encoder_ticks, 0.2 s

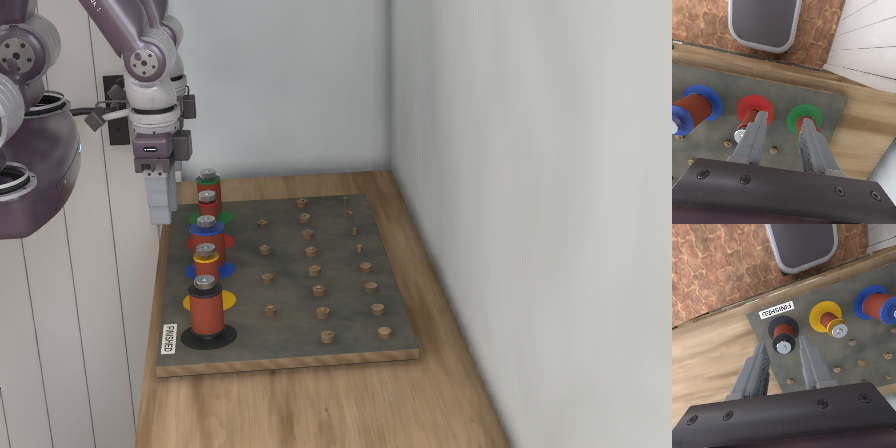R joints 7 -8 32 124 1 32 0, 304 -216 222, 0 1 -100, 13 99 1, 39. L joints -5 2 34 128 -1 16 6, 297 168 162, 0 0 -100, -1 100 0, 41. Torso joints 797. Base. Camera 428 -1650 798, 8 92 -39, 100 -10 -2
2123,1951,2417,3463,2056,2407,2053,39,1989,2073,2437,3500,2040,2227,2120,41,797,0,0,2048

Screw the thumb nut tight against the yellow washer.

2123,1952,2417,3463,2048,2408,2059,39,1989,2073,2437,3500,2039,2227,2121,41,797,0,0,2048
